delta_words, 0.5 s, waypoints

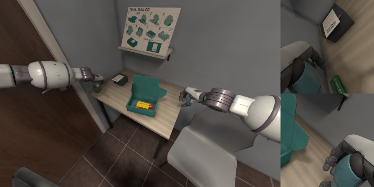R 288 481 418, -13 97 18, 7 -18 98, 26, tips 21 35 153, 30 81 155, 6 81 154. L -398 560 687, -38 91 16, -36 1 -93, 61, tips 21 -3 153, 21 -113 155, 9 -55 93. Base. Head 18 44. Camera 1423, 0 69 72, 100 0 0

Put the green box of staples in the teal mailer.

R right 0 close 1t500500500i500500500m500501500 L left 35 down 36 away 34 ccw 6 tipright 1 close 1t500500500i500500500m500500500 B500500500
